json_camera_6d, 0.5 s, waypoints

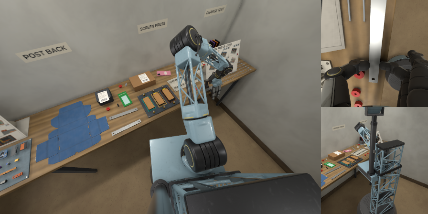R 473 -174 1048, -3 45 89, 47 79 -38, 21, tips 0 -23 157, 30 99 175, 0 21 159, -30 104 173. Base. Camera 804, 0 -53 -85
{"arm": {"position": [0.473, -0.174, 1.048], "rotation": [0.881, -0.407, 0.240, 0.471, 0.795, -0.383], "gripper": 0.021, "thumb": [0.000, -0.023, 0.157], "index": [0.030, 0.099, 0.175], "middle": [0.000, 0.021, 0.159], "ring": [-0.030, 0.104, 0.173]}, "base": [0.000, 0.000, 0.000]}

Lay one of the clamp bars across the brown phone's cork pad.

{"arm": {"position": [0.468, -0.170, 1.047], "rotation": [0.881, -0.406, 0.243, 0.471, 0.792, -0.388], "gripper": 0.027, "thumb": [0.000, -0.027, 0.157], "index": [0.030, 0.103, 0.172], "middle": [0.000, 0.024, 0.159], "ring": [-0.030, 0.108, 0.170]}, "base": [0.000, 0.000, 0.000]}
